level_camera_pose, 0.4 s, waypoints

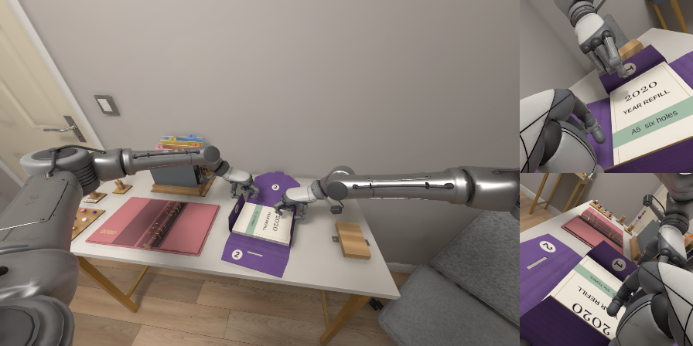R 103 500 426, -15 99 4, -96 -16 24, 25, tips 15 23 122, 17 80 124, 7 47 81, -11 43 72. L -58 499 521, 15 99 -1, -99 15 4, 25, tips 15 -22 122, 17 -79 123, 6 -47 80, -11 -44 72. Base. Camera 556, 0 58 81, 100 0 0
R526625356485599504404484524025t500500500i500500500m500500500r500500500 L486625380515599499401515504025t500500500i500500500m500500500r500500500 B500500500

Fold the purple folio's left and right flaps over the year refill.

R523627351485599503403484517024t500500499m500500499 L487627379515599498402515511024t500499500i499500500m500500499
